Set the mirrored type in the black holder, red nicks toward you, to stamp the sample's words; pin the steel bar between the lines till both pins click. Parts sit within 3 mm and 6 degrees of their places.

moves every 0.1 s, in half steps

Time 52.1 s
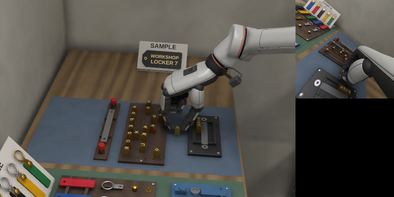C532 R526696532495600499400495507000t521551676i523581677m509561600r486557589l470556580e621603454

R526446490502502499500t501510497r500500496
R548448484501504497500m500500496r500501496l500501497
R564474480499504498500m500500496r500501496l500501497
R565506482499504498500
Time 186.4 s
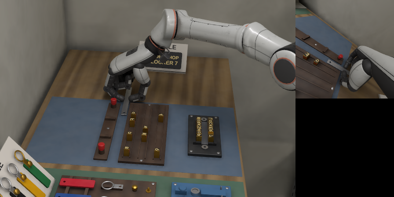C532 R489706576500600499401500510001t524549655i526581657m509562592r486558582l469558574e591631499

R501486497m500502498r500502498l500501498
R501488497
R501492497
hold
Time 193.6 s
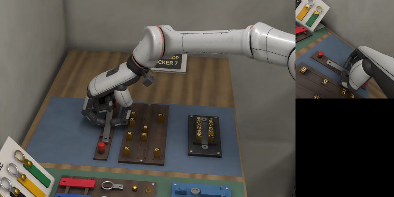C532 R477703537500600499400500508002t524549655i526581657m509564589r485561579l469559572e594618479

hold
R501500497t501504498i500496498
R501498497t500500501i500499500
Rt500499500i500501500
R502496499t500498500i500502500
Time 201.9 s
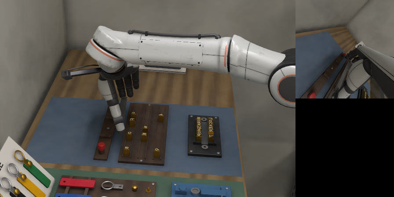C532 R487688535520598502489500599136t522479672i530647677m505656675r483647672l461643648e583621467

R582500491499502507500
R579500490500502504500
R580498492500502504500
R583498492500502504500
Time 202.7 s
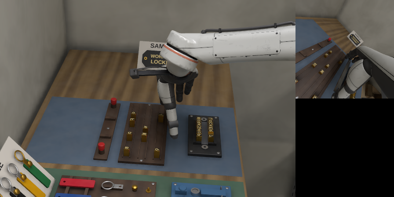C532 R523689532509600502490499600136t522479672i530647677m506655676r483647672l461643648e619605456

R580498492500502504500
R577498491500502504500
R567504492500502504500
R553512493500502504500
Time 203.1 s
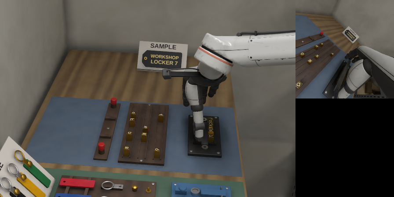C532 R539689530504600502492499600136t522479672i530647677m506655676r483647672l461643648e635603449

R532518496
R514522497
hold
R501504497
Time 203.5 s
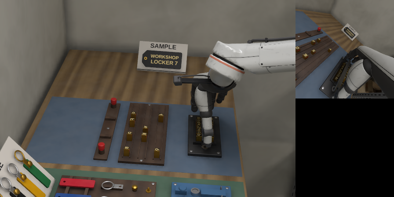C532 R543693530503600501492499600136t522479672i530647677m506655676r483647672l461643648e638603448

hold
hold
R502504499503500496500
R503510501503500494500
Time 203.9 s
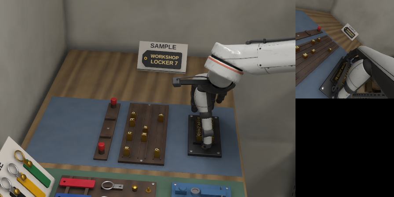C532 R543693530504600502492498600136t522479672i530647677m506655676r483647672l461643648e637603448

R502510499
R503506496
R503504498
R503504498
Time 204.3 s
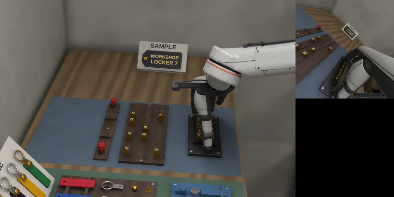C532 R544695531506600503492498600136t522479672i530647677m506655676r483647672l461643648e636603449

R503504496
R501504497
R499506498
R499508498
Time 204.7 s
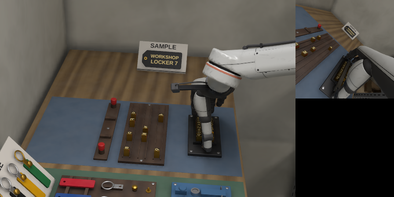C532 R543697530506600503492498600136t522479672i530647677m506655676r483647672l461643648e636603449

R501504497
hold
hold
hold
R501500497501500502500
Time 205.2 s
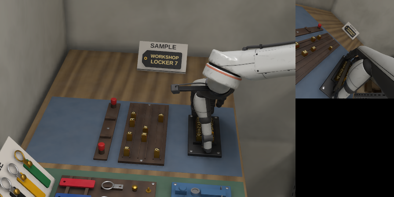C532 R543697530506600503492498600136t522479672i530647677m506655676r483647672l461643648e636603449

R501502497502500503500
R501504497
R503506496501500502500
R503506496
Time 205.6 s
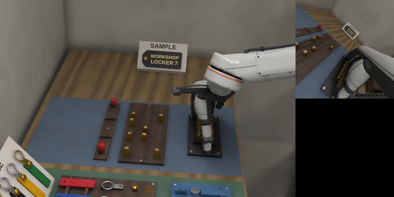C532 R544699530504600504492497600136t522479672i530647677m506655676r483647672l461643648e637603449

R503502498
hold
R501500497
R501502497
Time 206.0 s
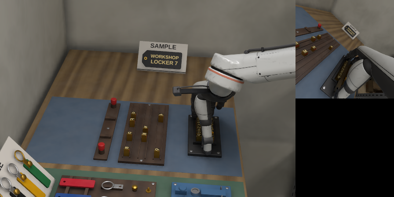C532 R544699530504600504492497600136t522479672i530647677m506655676r483647672l461643648e637603449

hold
hold
Rm500495501
Rt500501500m500498500l500501500
Rt500499500m500501500
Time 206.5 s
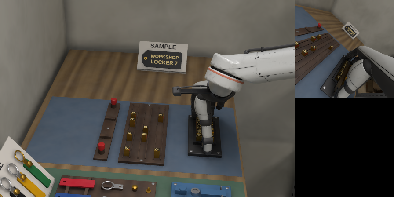C532 R544699530504600503492497600136t522479672i530647677m506656676r483647672l461643648e636603449

Rt500498499i500502500m500501499r500502500
Rt500498499i500503500m500502499r500503500l500502499
Rt500497498i500503499m500503498r500503500l500502499
Rt500495496i500505497m500505496r500507497l500505497
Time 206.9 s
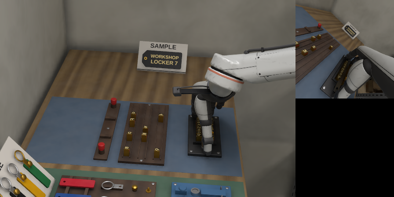C532 R544699530504600503492497600136t522476671i530649677m506658675r483650672l460645647e637603449

Rt501490493i500514493m500506495r500510494l500512492
Rt497494496i500515492m500503497r500510494l500513491
Rt499499499i500506495r500507495l500510493
Rt501503502i500505495
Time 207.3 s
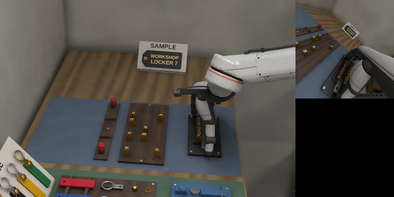C532 R544699530504600504492497600136t521468666i530659671m506663670r483661666l460658638e637603449

Ri500503497
R501496497t503501501
R501476497t499500500
R498454497501498502500t498500500
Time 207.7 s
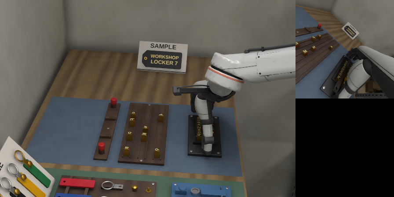C532 R544698530504600504492497600136t524471667i530662669m506663670r483663665l460660637e637603448

R483446494501488506500
R471454489502478508500
R479474491503484505500
R493490495
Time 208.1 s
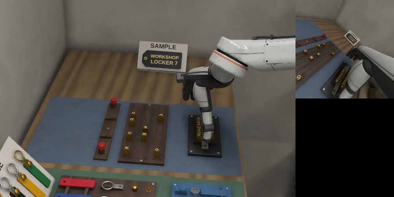C532 R539688529500600505482495598136t521471667i530662668m506663670r483663664l460660637e641604446

hold
hold
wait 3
R501502497
hold
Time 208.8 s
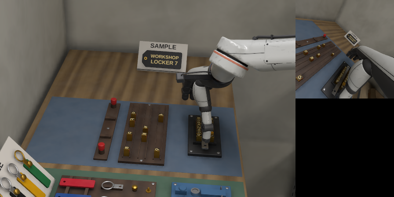C532 R539688529499600505482495598136t521471667i530662668m506663670r483663664l460660637e641604446

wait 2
Rt500501500i500499501m500498500
Rt500503502i498496503m499476502r499488503l500497502
Rt500509506i495492506m500428485r499451501l501470514
Rt502511507i493489506m502414457r501409470l506422506
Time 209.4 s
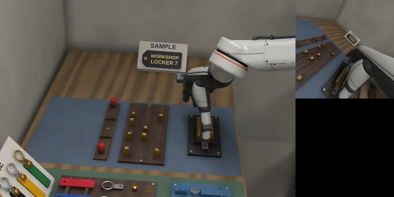C532 R539688529499600505482495598135t521476671i526657673m505608664r481626667l461639648e641604446

Rt500512506i494490505m503434442r504414439l510403465
Rt500506502r505453434l508434435
Rm501492482r503487462l504477448
Rm501497490r500498490l501500477
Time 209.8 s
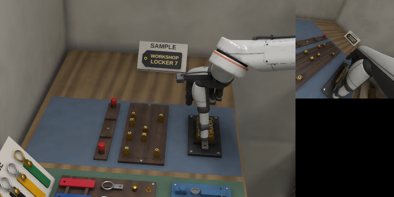C532 R539688529499600505482495598099t522485675i521647677m508563613r486558599l469554591e641604446

Rr500500497
Rr500500497l501500497
Rt500502501i500499500r500500496l500500498
R490500494500492500500t500513502i500493501
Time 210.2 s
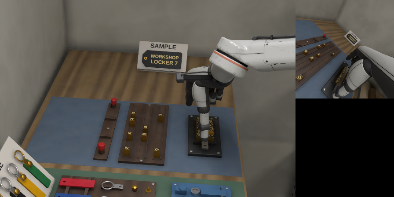C532 R538688529499600505481495598095t521485675i521643678m509561606r486557595l470555585e641604446

R475500489500482500500t500518502i500489501
R463500484500476500500t500515501i500493499
R461500483501476502500t500511500i500495498
R459500484499476503500t500511500i500493499
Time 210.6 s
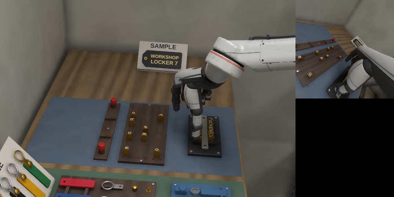C532 R531688527499600505466495594072t522503677i522632678m509561606r486557594l469555585e639603447

R461500483499476503500t500512500i500489500
R461500483501474502500t500510500i500487500
R461498483501474502500t500509500i500488500
R461498483499476503500t500509500i500488500
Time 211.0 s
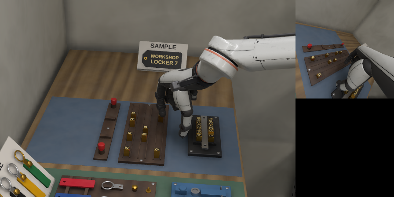C532 R521688524498600505447495585049t522518677i522616678m509561606r486557594l469555585e636603449

R461500483499476503500t500509500i500488500
R462500485499476503500t500509500i500488500
R460498486499476503500t500509500i500488500
R459500484501474502500t500510500i500495500
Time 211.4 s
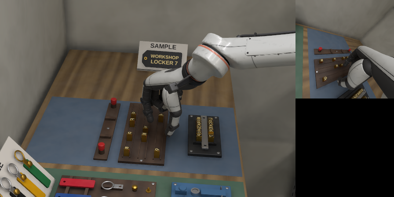C532 R512689521497600504432495573030t522530677i522601678m509561606r486557594l469555585e632603451

R461500483501474502500t500504500i500495500
R461500483499476503500t500504500
R461500483499476503500t500502499i500495499m500501499r500500499l501501499
R459500484499476503500t500507498i500492498m500500496r500500496l501501497
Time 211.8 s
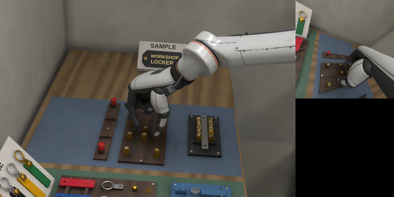C532 R503689518496600503419495559022t522535676i522596678m509562605r486557594l470556584e627603453

R459500484499476503500t500502500i500499500m500501500r500500499l501500500
R461500483499474503500t500504500i500497500m500500499r500501498l500500499
R461500483499474503500t500504500i500496500m500500495r500500496l500500496
R461500483499476503500t499498500i499502500m500500502r500500501l500500502
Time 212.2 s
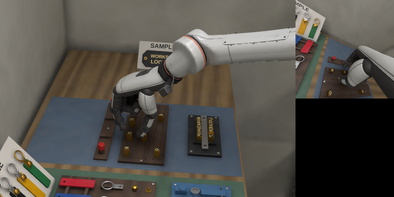C532 R494689515495600502410495542015t522540676i522591677m509562600r486557590l470556581e621604457

R459500484499476503500m500500503r500500503l500500503
R460500486499476503500m499500503r500500503l500500503
R462500485498476501500t500498500m499500501r500500501l500500501
R461500483498476501500
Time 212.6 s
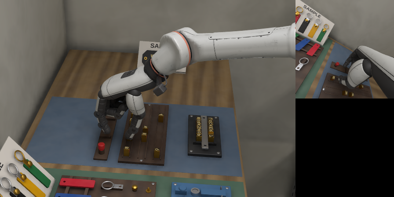C532 R486690512495600501404495527022t521536676i521596678m509562605r486557593l469556584e614606460

R458500482499474503500m500500501
R462500485499478503500l501500500
R466500485499486503500
R475500489499492503500
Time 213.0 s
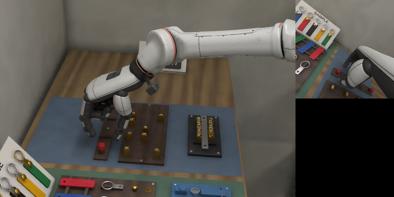C532 R477690509494600500401494512022t521536676i521597678m509562605r486557594l470556584e606609464

hold
hold
hold
R500502496
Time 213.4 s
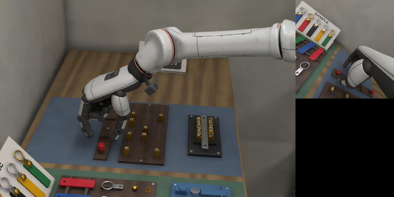C532 R476690509494600500401494510022t521536676i521597678m509562605r486557594l470556584e605609464

R502512492
R503524489t500502500i500499500
R503524489t500507500i500493500
R501518490t500503500i500498500
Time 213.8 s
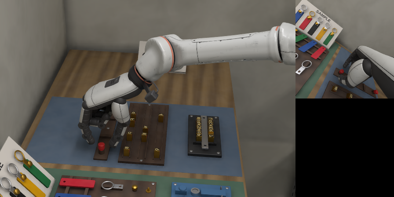C532 R476694508494600500401494510019t521538676i522595678m509562605r486557594l470556584e605609464

R501510493t501515496i502485496m500500497r500501497l500500498
R502506495t500501500i500497500m500501500r500501500l500500501
Rt500500501m500500501r500500501l500500501
Ri499503502m499500502
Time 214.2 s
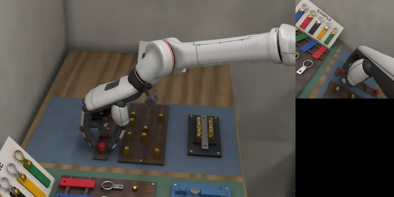C532 R476696507493600500401493510011t521543676i522590678m509562605r486557594l470555585e605609464

Rt500501501i500498501
Rt500504500i501496500
Rt500505500i501495500
Rt500505500i501494500
